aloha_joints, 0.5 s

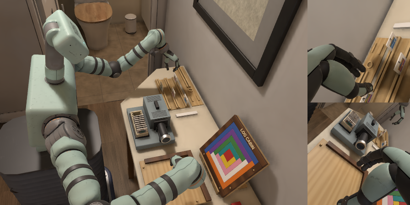R joints 47 99 -38 105 155 -77 -46, 443 -350 172, 0 0 -100, 18 98 0, 68, tips 13 -1 104, 18 80 105, 4 79 105. L joints 56 26 13 85 77 -120 22, 634 276 151, 0 -2 -100, -88 47 -1, 22, tips 13 -22 105, 18 -56 105, 3 -57 105. Torso joints 178. Base. Camera 206 -782 1013, 22 67 -71, 96 -26 5
[0.972, 0.457, 0.219, 1.488, 1.348, -2.101, 0.383, 0.27, 0.013, -0.022, 0.105, 0.018, -0.056, 0.105, 0.003, -0.057, 0.105, 0.827, 1.727, -0.665, 1.825, 2.697, -1.349, -0.795, 0.85, 0.013, -0.001, 0.104, 0.018, 0.080, 0.105, 0.004, 0.079, 0.105, 0.178, 0.000, 0.000, 0.000]

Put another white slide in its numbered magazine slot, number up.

[1.005, 0.478, 0.189, 1.257, 0.985, -1.772, 0.395, 0.27, 0.013, -0.022, 0.105, 0.018, -0.056, 0.105, 0.003, -0.056, 0.105, 0.828, 1.727, -0.665, 1.824, 2.697, -1.350, -0.794, 0.85, 0.012, -0.002, 0.105, 0.018, 0.080, 0.105, 0.004, 0.079, 0.105, 0.178, 0.000, 0.000, 0.000]
